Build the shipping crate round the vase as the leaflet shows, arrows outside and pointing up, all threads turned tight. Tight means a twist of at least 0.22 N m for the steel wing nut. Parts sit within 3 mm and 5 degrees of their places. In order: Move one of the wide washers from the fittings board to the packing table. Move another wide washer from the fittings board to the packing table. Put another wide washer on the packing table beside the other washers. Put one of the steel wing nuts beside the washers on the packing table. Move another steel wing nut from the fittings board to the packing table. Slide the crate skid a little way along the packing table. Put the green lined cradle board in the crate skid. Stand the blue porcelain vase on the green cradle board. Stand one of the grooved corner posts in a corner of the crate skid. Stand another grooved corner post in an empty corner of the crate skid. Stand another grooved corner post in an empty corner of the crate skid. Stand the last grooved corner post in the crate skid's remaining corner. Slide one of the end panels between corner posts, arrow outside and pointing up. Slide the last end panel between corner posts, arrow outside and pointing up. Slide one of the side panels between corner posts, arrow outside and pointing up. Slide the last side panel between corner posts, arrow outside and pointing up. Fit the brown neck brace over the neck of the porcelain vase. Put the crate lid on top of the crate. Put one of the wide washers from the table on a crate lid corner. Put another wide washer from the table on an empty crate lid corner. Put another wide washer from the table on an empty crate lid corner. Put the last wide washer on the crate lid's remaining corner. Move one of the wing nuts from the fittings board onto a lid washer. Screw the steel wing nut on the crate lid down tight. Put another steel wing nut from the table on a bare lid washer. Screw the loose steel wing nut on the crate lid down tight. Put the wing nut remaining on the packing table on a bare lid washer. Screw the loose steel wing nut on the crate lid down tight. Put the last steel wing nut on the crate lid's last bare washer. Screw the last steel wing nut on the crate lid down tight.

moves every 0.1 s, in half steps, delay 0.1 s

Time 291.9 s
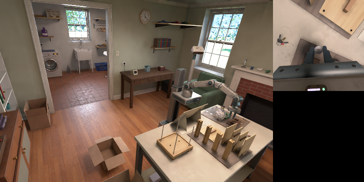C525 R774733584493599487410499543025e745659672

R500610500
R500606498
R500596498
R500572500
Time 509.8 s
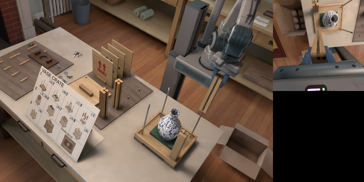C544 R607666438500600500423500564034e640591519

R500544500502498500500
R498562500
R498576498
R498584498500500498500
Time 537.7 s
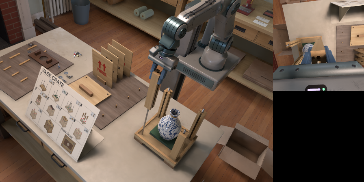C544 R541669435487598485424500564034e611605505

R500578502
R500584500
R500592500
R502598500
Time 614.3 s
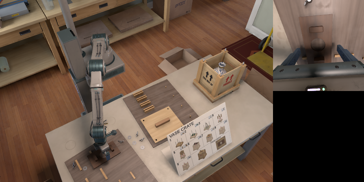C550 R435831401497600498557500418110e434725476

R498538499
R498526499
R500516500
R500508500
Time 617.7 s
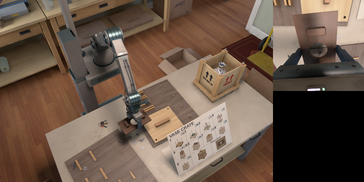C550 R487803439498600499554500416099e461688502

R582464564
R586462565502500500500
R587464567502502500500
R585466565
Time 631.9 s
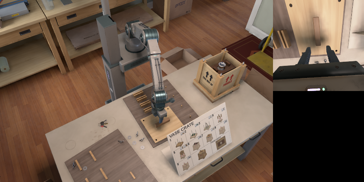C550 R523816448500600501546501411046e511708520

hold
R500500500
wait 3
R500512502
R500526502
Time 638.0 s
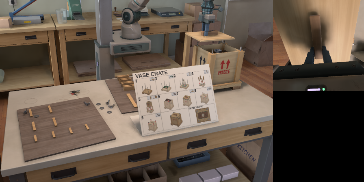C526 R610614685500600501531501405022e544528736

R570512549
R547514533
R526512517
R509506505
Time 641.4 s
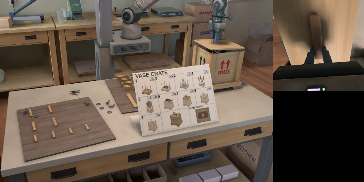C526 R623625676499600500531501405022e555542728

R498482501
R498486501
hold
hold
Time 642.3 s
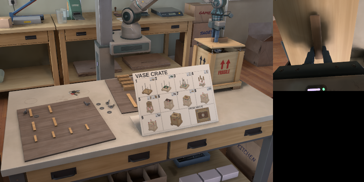C526 R623622676503600501531500405022e553540728

R500502500
hold
R501500502
hold
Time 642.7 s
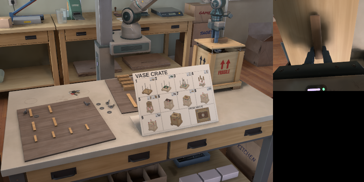C526 R623623675504600501531500405022e553540727

hold
R500498500502498499500
hold
hold
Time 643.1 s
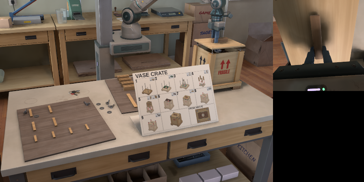C526 R623623676504600502532500405022e553541727

hold
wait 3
R500500500
R500506500
R500510500
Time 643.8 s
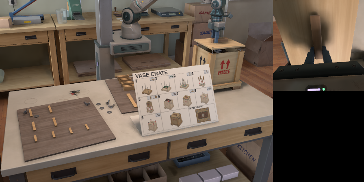C526 R623623676504600502532500405022e553541727

R498508501
R498506501
R500502500499500498500
hold
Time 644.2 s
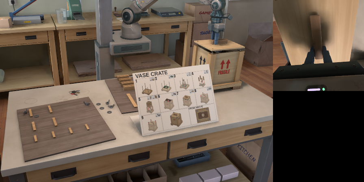C526 R623625675504600502532500405022e553541727

R501498502
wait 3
R498502501
R498508501
R500514500
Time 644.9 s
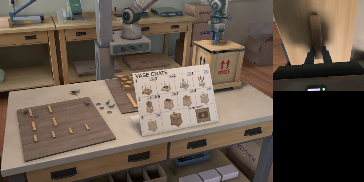C526 R623626675504600501532500405022e553541727

R501518502
R500516500
R498512501
R498506501
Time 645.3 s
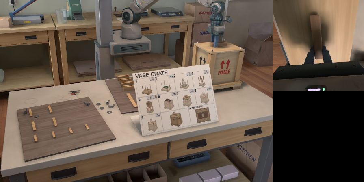C526 R623630676505600502532500405022e554542726

R498504501
hold
hold
R500498500500500500500
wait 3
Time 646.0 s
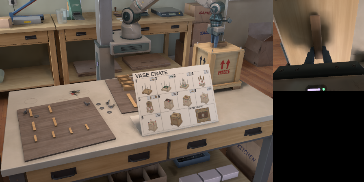C526 R623630675505600502532501405022e554543726

R500500500500500500524
hold
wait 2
R500496500
R498486501498500501500
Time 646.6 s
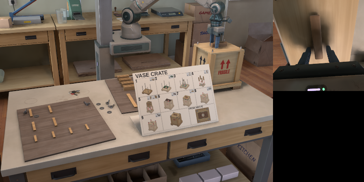C526 R623630675505600503532501405046e554543726

R496472502
R494450505498500501500
R485438511
R467446524
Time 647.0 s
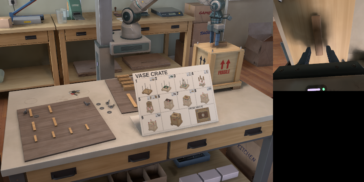C526 R622624676504600501532500405046e552540727

R445462537
R427478546
R417492548500500500492
R412504539503502501500
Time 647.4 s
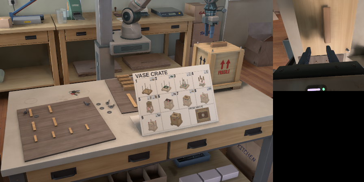C526 R612616683504600501532499405046e543528734

R413512526503504501500
R413520508500504500500
R414524492500504500500
R413530475502506499500
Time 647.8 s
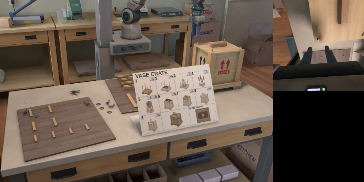C526 R594618689505600501530500405038e531519740

R415536461502508499500
R413540452502508499500
R412540449500508500500
R410542445500510500500
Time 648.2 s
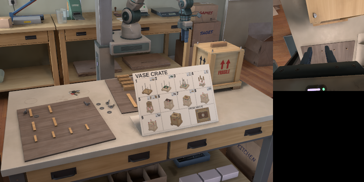C526 R576625682506600502525500403038e525517737

R412542444501510497500
R414542445501508497500
R415540447499508498500
R416540449500508500500
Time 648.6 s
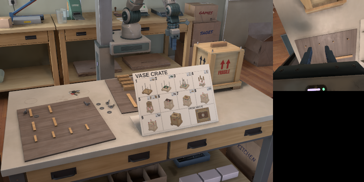C526 R557634670508600502519500402038e520519730

R415540447500508500500
R414540443499508498500
R412542444499510498500
R410542445499510498500
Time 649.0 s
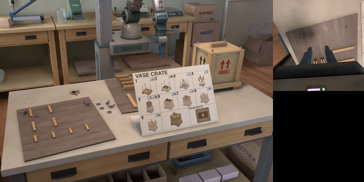C526 R539643659508600501513500401038e516523720

R413542446499508498500
R414540445499508498500
R415540447500508500500
R415540447500510500500
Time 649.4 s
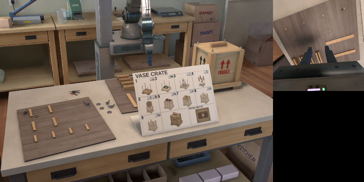C526 R520652648510599501506500400038e508529709

R415540447499510498500
R413540446499508498500
R411540447499508498500
R413542446499508498500
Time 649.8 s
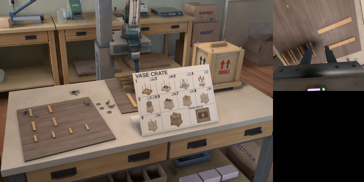C526 R502660637511599500500500400038e499538698

R413542446499510498500
R414540445499510498500
R415540447499508498500
R417540446500508500500
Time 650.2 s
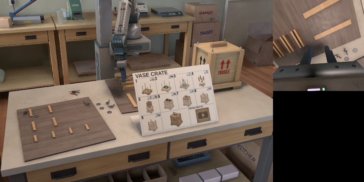C526 R483669626513599499493500400038e488550689

R415540447500508500500
R414540445499508498500
R413542446497510499500
R417540446497510499500
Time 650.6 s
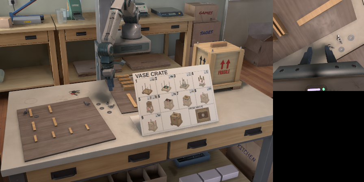C526 R465678615514599499487501401038e477565683

R429534454499508498500
R450524468
R472514482
R489504492
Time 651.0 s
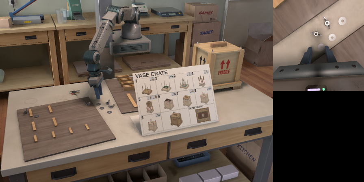C526 R450685605515599498482501402038e468584679

R497502499498502501500
hold
hold
R501506497
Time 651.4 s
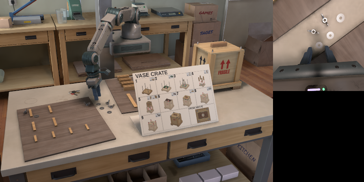C526 R449686605515599497481500402038e467585679

R501516497
R503528496
R505534496
R505534497
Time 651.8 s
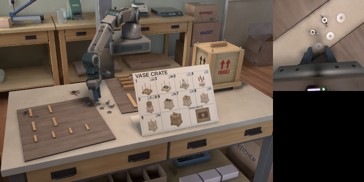C526 R449690604515599497481500402038e467590679

R503528496
R502518499
R500508500
hold
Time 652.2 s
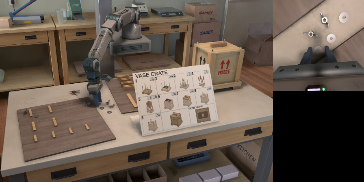C526 R450695603515599497481500402038e467594678

R500500500500500500482
hold
hold
hold
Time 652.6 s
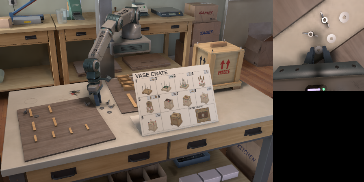C526 R450695603515599497481500402023e467594678

hold
R500500500500500500495
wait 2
R501488502
R504472503
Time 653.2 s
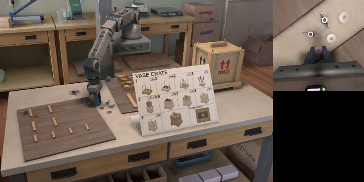C526 R450695603515599497481500402023e467595678

R516452506
R523452507
R518470505
R505492502
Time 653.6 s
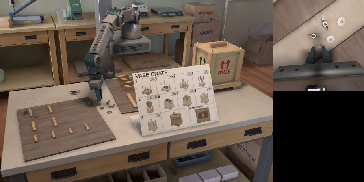C526 R452687604515599497481500402018e469585679

hold
R500500500
R496498500
R487496500500500500520
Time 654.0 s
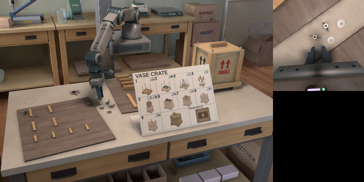C526 R453686604515599497481500402018e469584679

R479496499
R479496499
R486498498
hold
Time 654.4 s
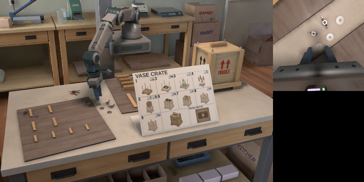C526 R450685604515599497481500402038e468585679

hold
R500498500
hold
R500504500
R502514499
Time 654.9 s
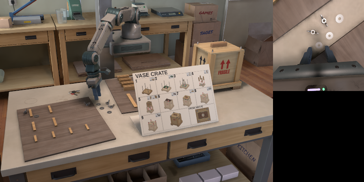C526 R449685604515599497481500402038e467586679

R503526496
R503538496
R504540498
R504532498
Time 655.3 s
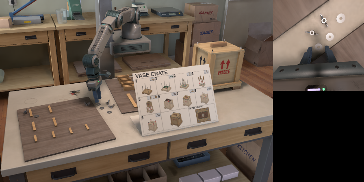C526 R449690604515599497481500402038e467590679

R502520499
R503512501
hold
R500502500
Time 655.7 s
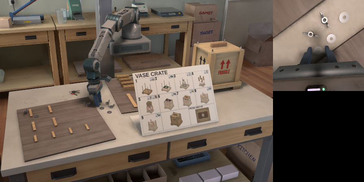C526 R450695603515599497481500402038e467595678

R500502500500500500481
hold
hold
hold
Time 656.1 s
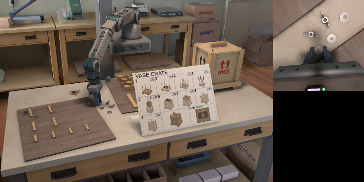C526 R450695603515599497481500402023e467595678

hold
R500502500500500500495
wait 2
R500490500
R503474501
R518452505
R535438512
